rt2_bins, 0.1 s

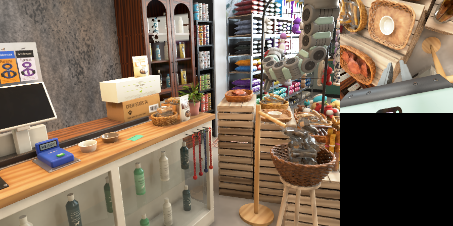R 611 -143 274, 41 -10 -91, -88 21 -42, 22. Base. Camera -830 1274 607, 89 -38 -24, -41 -91 -6

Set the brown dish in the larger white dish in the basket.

0 128 128 128 128 128 128 204 122 144 132
